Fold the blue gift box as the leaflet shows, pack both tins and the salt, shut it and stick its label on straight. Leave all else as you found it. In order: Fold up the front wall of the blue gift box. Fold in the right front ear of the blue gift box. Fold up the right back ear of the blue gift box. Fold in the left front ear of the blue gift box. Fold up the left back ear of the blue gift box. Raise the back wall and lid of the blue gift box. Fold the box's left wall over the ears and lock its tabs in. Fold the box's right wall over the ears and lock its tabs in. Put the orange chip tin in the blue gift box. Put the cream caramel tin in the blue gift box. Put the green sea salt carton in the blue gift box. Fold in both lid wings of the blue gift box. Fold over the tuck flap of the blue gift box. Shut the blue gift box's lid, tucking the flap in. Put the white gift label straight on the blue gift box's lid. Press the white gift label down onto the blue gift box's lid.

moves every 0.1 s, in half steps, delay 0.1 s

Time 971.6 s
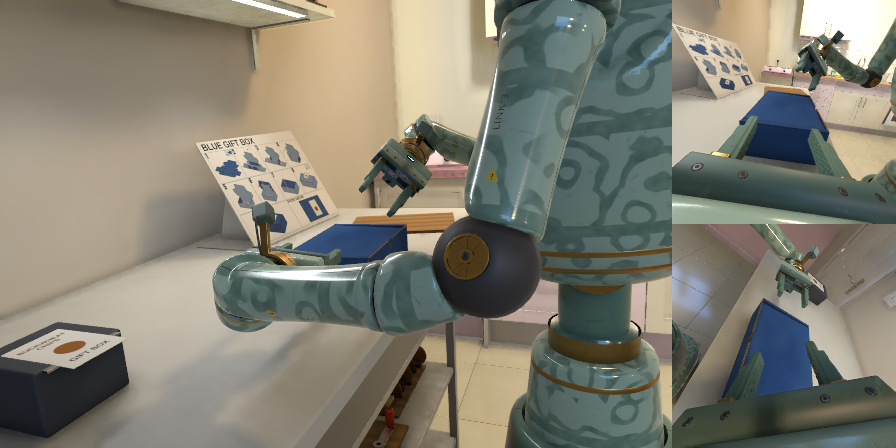C512 R513542490446549432432427502046e609539519 L485554445528510595594517470067e531534357

R459498472526486513485 L464500426494484533496e524492463
R459498472526484515500 L463500424494484533500e520490464
R459496472526484515485 L461498424496484533495e519490468
R459498472526486513500 L462500426495486531500e519492474
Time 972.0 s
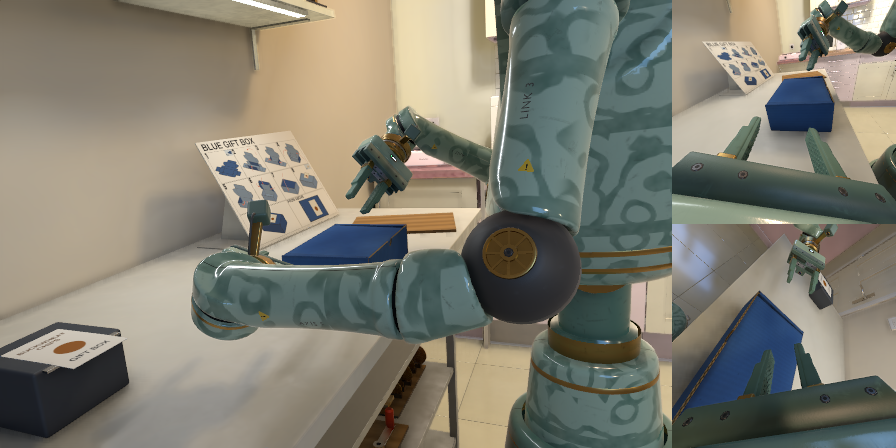C512 R504542484448557436441422479016e597539517 L476554429513519597590539480058e536532349

R459498472528486513486 L464498426495484531496
R459496472528486515500 L464498426493484531500
R461496476524488513500e456496481 L462498426494484533496
R476498485515492508500 L461498424496484533500
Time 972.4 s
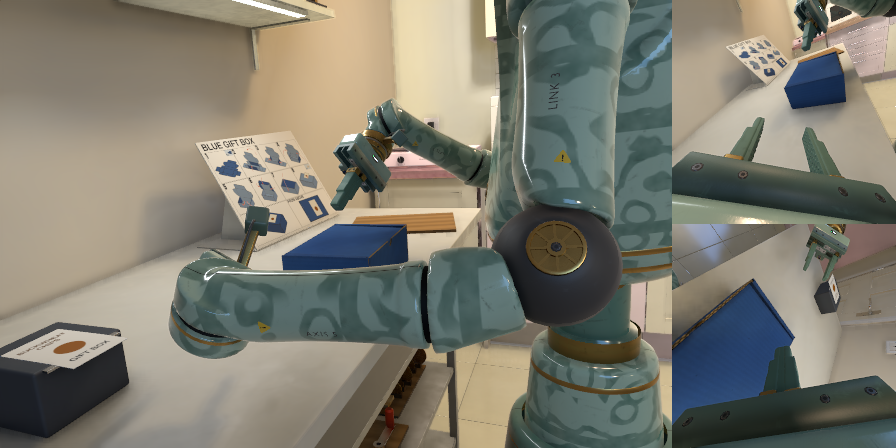C512 R495541478448563442451423460000e589538516 L469554414499524597581557487054e539531345

L461498424495484531495
L462496426493484531500
L464496426493484531496e506502503
L461496424495484531500e503504508
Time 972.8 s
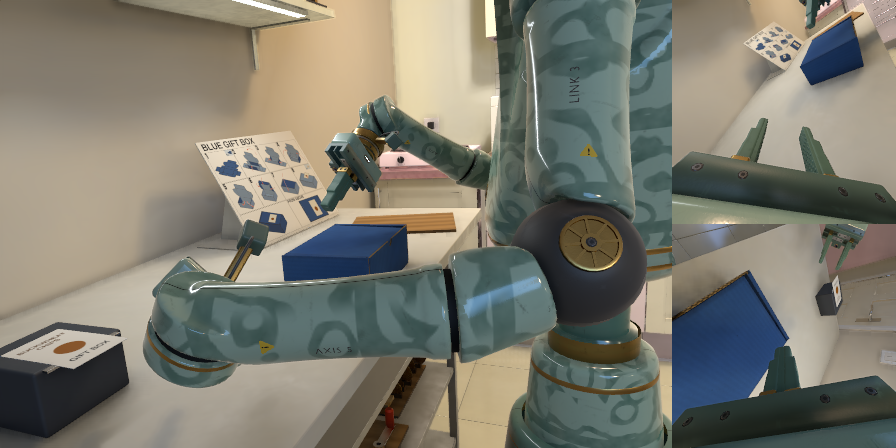C512 R492541476448565444456424453000e585538514 L460553397482525595566575493045e542530342

L461496424496484533496
L462496426494484533500
L462494426494484533493
L461494424495484531500
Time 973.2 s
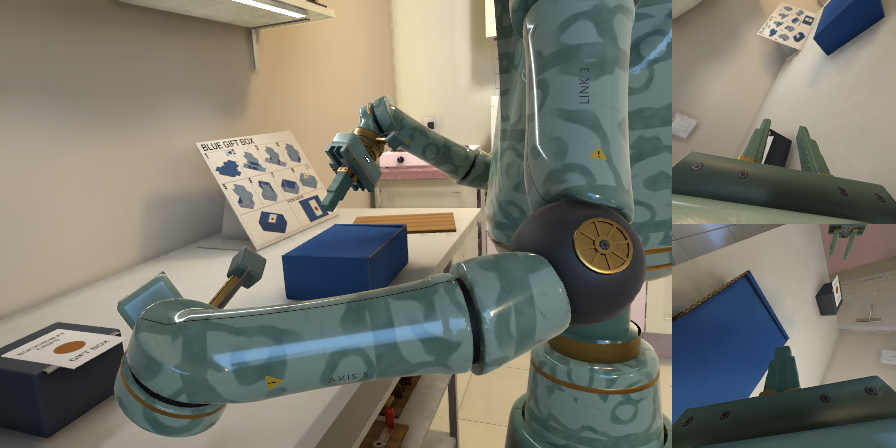C512 R492541476448565444456424453000e585538514 L451552378463522590544590496030e540530344

R500500500 L462496430495484531500
L459500452494484533500
L456506481494484533500
L452514517493482531500
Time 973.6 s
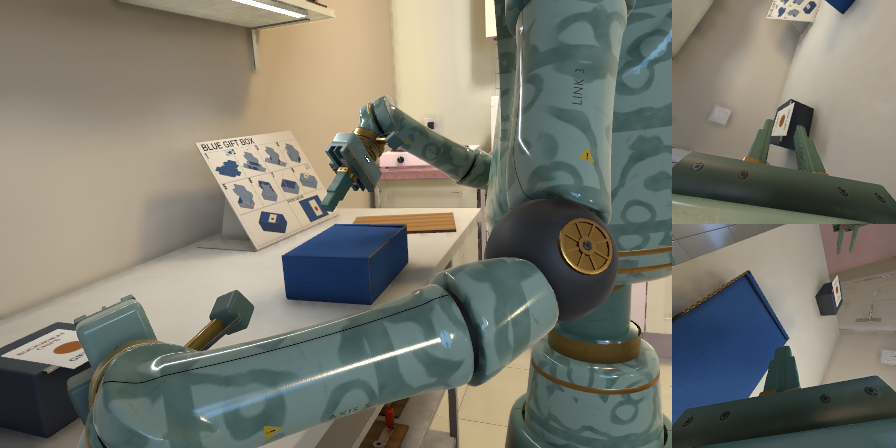C512 R492541476448565444456424453000e585538514 L442552366448514585521598496030e535530347

L452518541495484529500
L471514533498490516500
L491504513498496504500
hold
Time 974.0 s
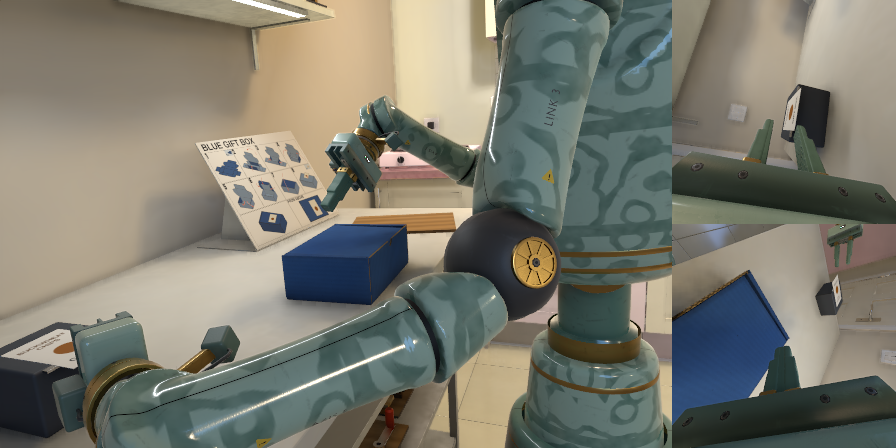C512 R492541477448565444456424453000e585538514 L434555372439507579505600495030e532533355

L502500500500500500500
hold
hold
hold
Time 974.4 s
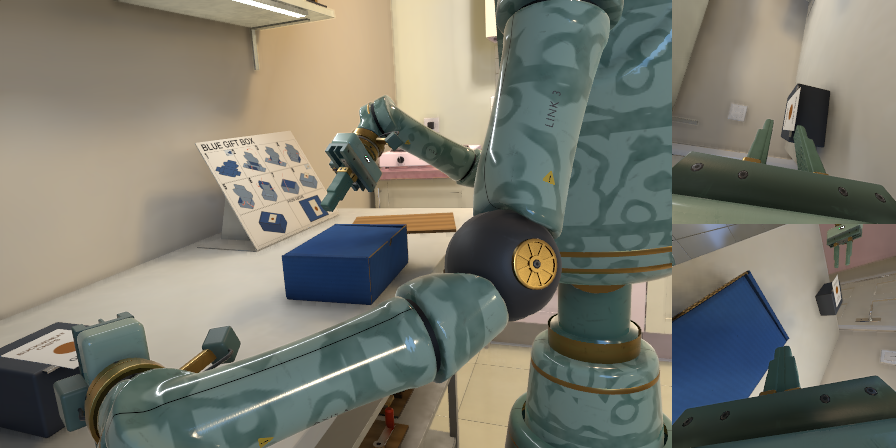C512 R492541476448565444456424453000e585538514 L434555372439507579504600494030e532533355

hold
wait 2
R502498500
hold
hold
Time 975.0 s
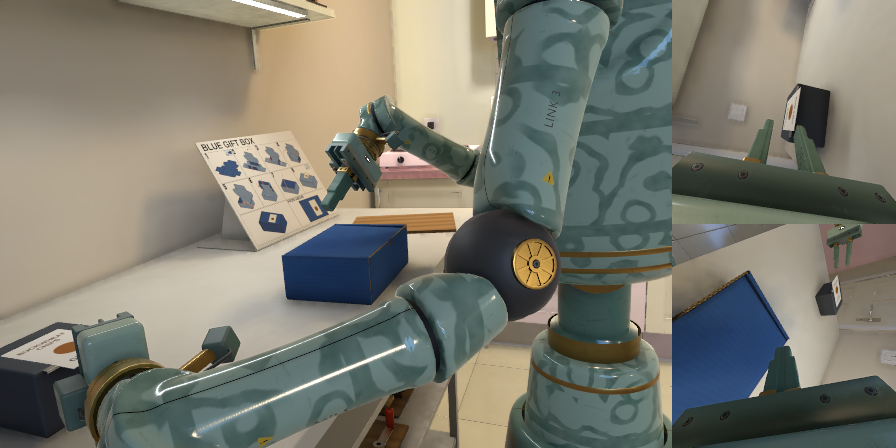C512 R492541476448565444456424453000e585538514 L434555372439507579504600495030e532533355

R502500500
hold
L498502502
L493516513
L487528524
L483522528
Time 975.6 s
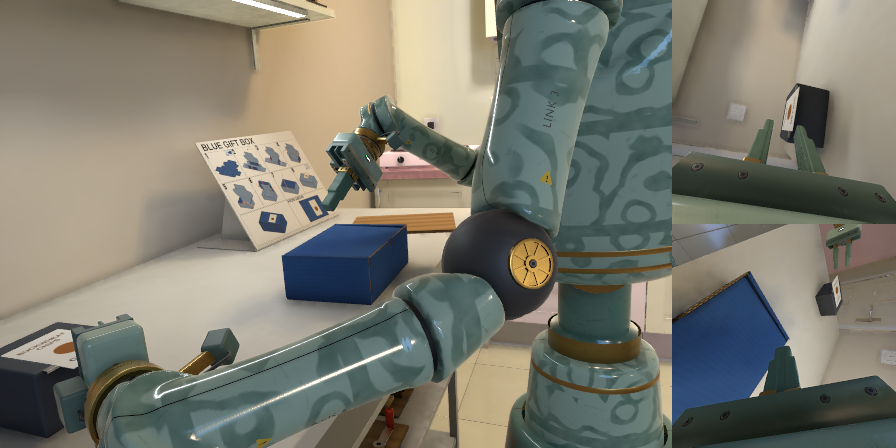C512 R493541476448565444456424453000e585538514 L433558373439507579504600495030e529533357

L481510526
L481504524
L482502522
L489502513
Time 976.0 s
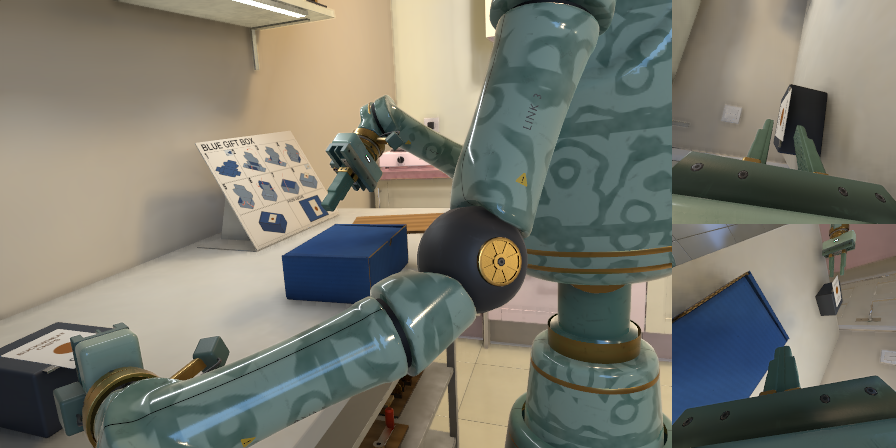C512 R493541476448565444456424453000e585538514 L429560379439507579504600495030e525533361

L496500504
hold
L502500500500500500470
hold
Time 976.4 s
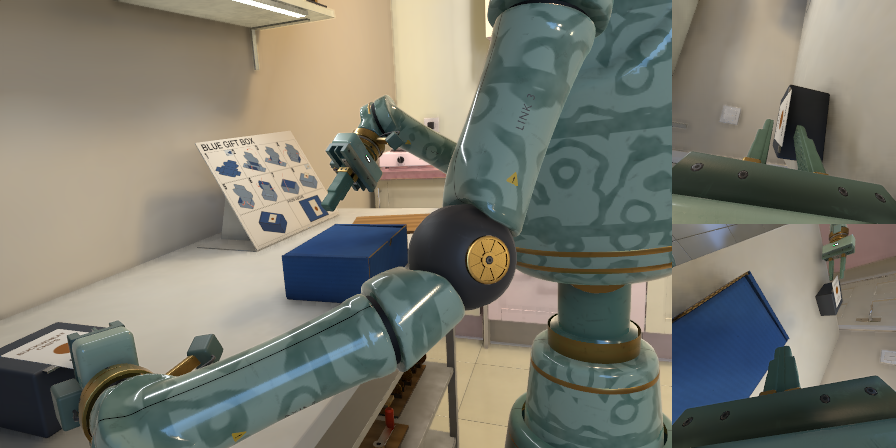C512 R493541476448565444456424453000e585538514 L428560380439507579504600495030e525533361

hold
hold
L502502500
L508498497
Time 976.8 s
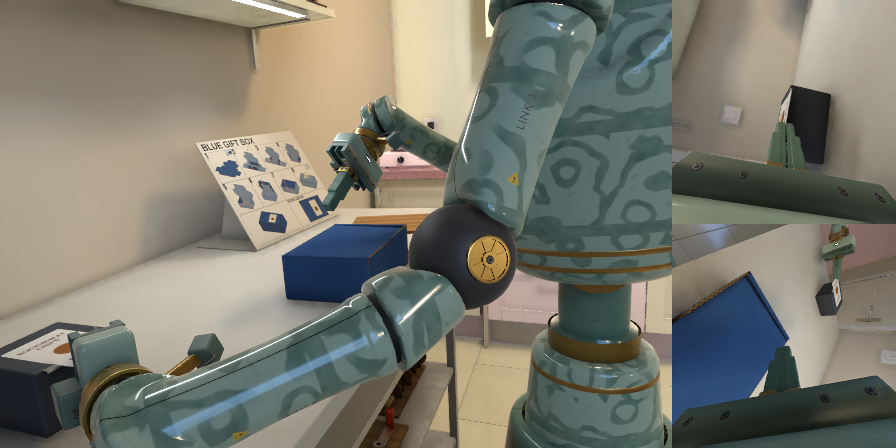C512 R493541476448565444456424453000e585538514 L428560380439506579504600495000e525533361

L515490494
L525478491
L531466489
L536448484e549512487
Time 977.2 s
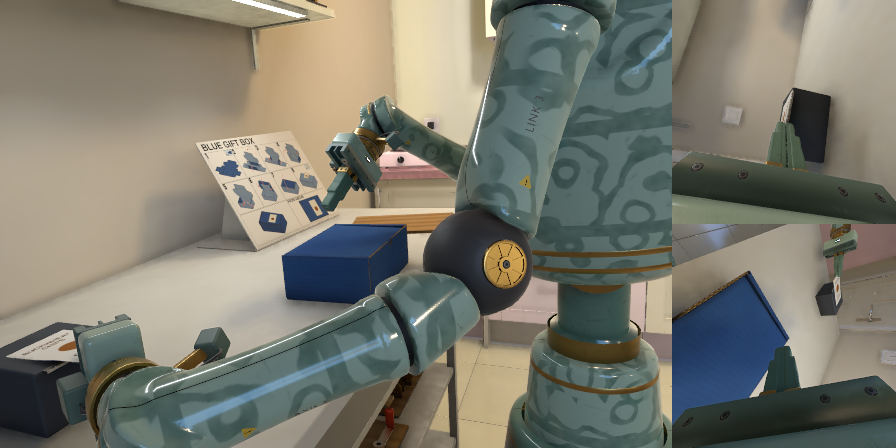C512 R492541476448565444456424453000e585538514 L431558379439507579505600495000e529534360

L542430481
L544418483
L539418486
L521448492
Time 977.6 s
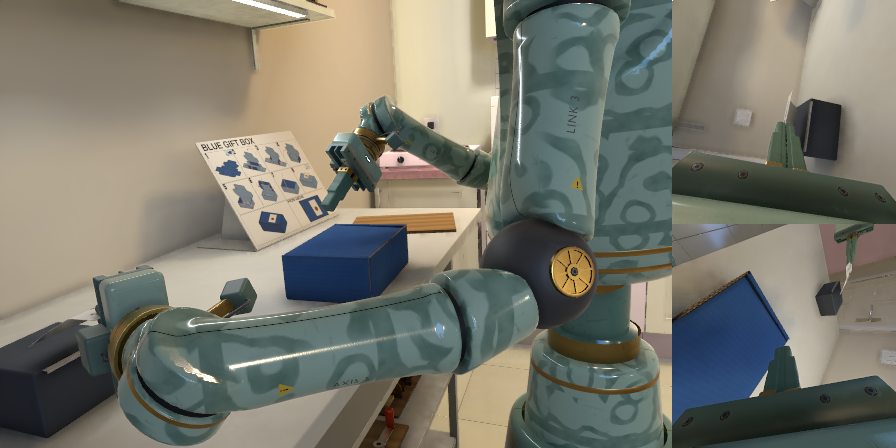C512 R492541476448565444456424453000e585538514 L439544376439508579505600494000e541536355

L506482497
L500496500
hold
B500499500
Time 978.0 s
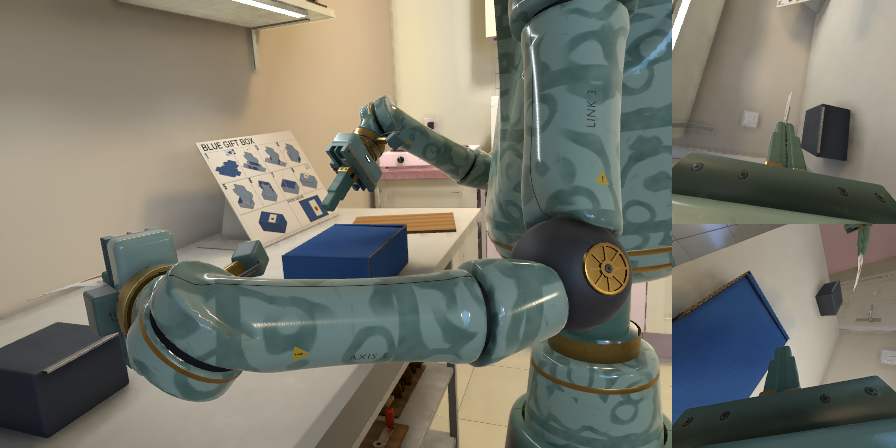C512 R492541476448565444456424453000e585538514 L442537375439507579505600494000e544535352

B500492498
L500500500 B501480494
B501467491
B501457489
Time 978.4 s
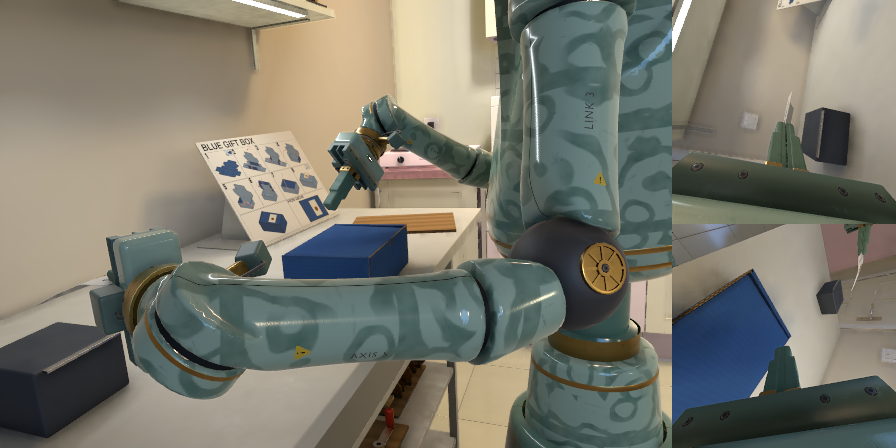C512 R495541482447565445455424453000e590538521 L443538381440507580504600495000e546535360

B501453487
B501455488
B500462490
B500473493
